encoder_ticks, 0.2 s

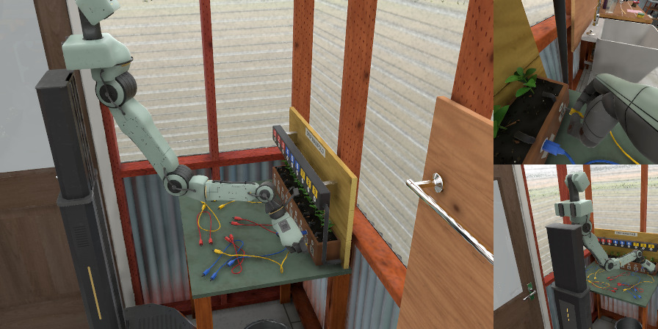R joints 24 24 69 -17 -61 82, 703 -297 60, 47 19 -86, 0 -98 -21, 0, tips 23 42 129, 24 67 132, 8 54 76, -13 52 68. Torso joints 785. Base. Camera 235 -1622 1121, 17 88 -45, 98 -20 -2
2316,2322,2834,1858,1349,2984,0,23,42,129,24,67,132,8,54,76,-13,52,68,785,0,0,2048

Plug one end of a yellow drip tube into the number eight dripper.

2313,2331,2820,1856,1353,2989,0,26,65,115,30,44,115,8,54,76,-13,52,68,785,0,0,2048
